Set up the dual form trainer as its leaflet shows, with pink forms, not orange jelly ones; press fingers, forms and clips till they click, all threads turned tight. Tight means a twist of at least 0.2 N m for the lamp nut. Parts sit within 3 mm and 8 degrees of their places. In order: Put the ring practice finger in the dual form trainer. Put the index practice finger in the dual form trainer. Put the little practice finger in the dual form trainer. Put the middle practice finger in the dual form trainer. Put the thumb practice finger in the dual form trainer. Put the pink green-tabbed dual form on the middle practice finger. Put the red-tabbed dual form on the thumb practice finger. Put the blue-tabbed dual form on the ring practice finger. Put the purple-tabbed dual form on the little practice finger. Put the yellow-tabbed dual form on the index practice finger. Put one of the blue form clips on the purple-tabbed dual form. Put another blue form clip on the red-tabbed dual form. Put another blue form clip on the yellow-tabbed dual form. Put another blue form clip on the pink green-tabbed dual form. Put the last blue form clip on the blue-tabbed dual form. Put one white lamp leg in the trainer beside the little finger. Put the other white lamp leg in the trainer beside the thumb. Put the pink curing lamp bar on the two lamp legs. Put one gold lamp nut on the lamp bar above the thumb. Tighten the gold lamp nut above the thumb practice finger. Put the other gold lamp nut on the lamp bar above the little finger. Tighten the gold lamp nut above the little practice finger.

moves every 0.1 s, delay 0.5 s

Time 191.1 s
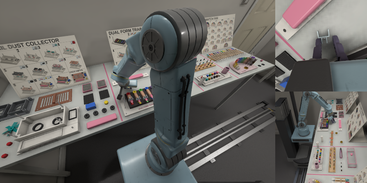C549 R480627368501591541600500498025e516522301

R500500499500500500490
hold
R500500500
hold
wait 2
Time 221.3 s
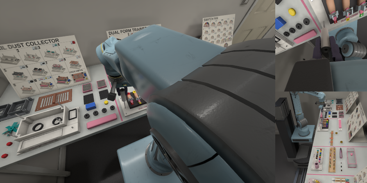C549 R479594327500600499599500513020e516520258

R500502501
R499505500
hold
hold
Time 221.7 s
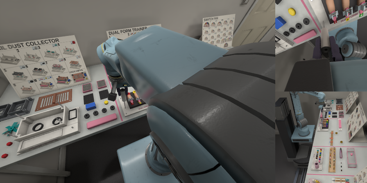C549 R480594327499600499599501513020e516520257

hold
R500506500
R500514500
R500524501
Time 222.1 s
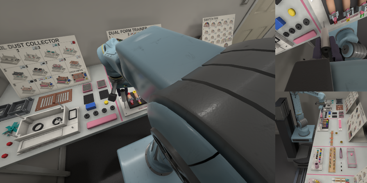C549 R480595327500600499599500513020e517520258

R500532501
R500531501
R499525500
R500516501
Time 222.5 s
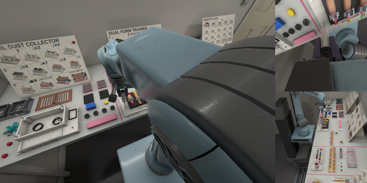C549 R480597327500600499599500513020e517520259

R500510501
hold
hold
R500501501500500500511
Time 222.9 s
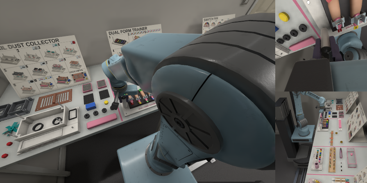C549 R480610327500600499599501513020e518519266

hold
hold
hold
R499499500
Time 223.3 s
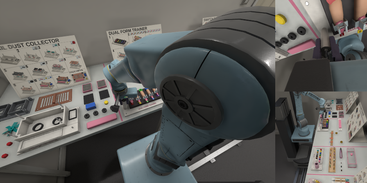C549 R480613327500600499599500513020e519518270

R498495499
R497490499
R497480499e493502482
R499472500e492503477
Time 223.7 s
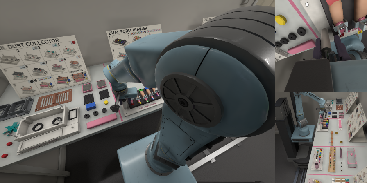C549 R480613327500600500599501513031e520518271

R500469501e494503479
R501471505500502500521e497502488
R502479516500508500500e501499507
R503488528499515500500e506496528
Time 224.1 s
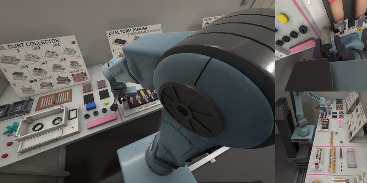C549 R479610327500600499599500513031e519519269

R503497539499521500500
R504502544500524500500
R505505548500525500500
R505507550501527500500e529507567
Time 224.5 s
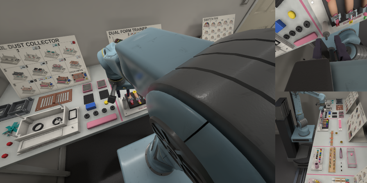C549 R479597329500600500599500510035e516520261

R504511552501529500500
R503514554500530500500
R506517560500532501500
R506520560501532500500
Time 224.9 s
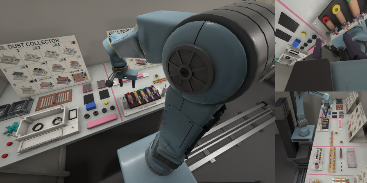C549 R480596343500600499599500483052e523518279

R505522557501531500500
R504524547500526500500
R504523536500520500500
R502518521501512500500
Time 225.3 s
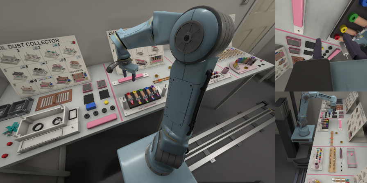C549 R482602369500600499579499439052e533523308

R501512510501506500500e502508511
R500506503e503504505
hold
hold
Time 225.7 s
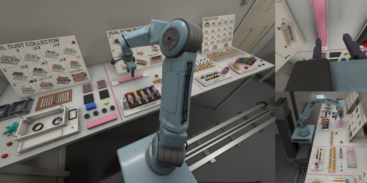C549 R484612392500600498547498412052e532533329

hold
hold
hold
hold
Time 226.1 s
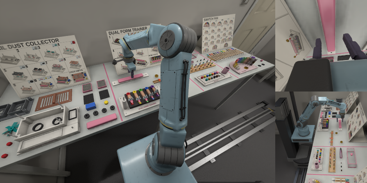C549 R485617396500600499539499408052e531537335

R500505500
R500512499
R501519499
R501523498
R500519499
R500512499
R500506499
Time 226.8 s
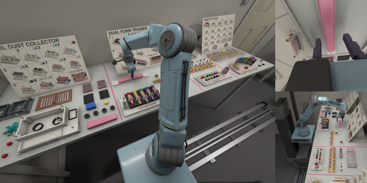C549 R485618396500600499539499408052e531537335

hold
hold
R500499500500500500480
hold
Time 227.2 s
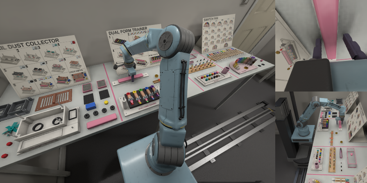C549 R485626396500600499539499408052e531539338

hold
hold
hold
hold
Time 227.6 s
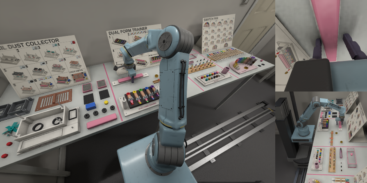C549 R485628395500600499539499408052e531540338

hold
R500500500500500500490
hold
hold
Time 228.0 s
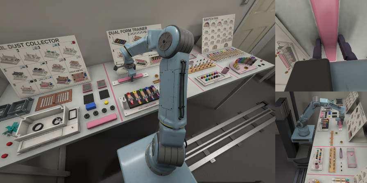C549 R485627395500600499539499408039e531540338

hold
hold
R500495500
R501489499
R504480493
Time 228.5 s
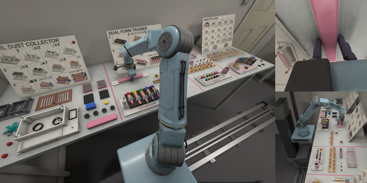C549 R485627395500600499539499408039e531540338

R507473485
R511468473e509478466
R516467463e510474455
R520467456e506472445
R520470454e500474440
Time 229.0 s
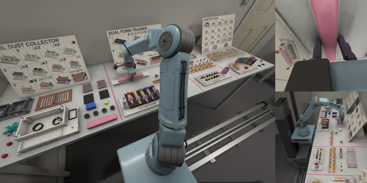C549 R485624395500600499539499408039e531539337

R521472452e494477434
R521475451
R521479451499501500500
R521483452
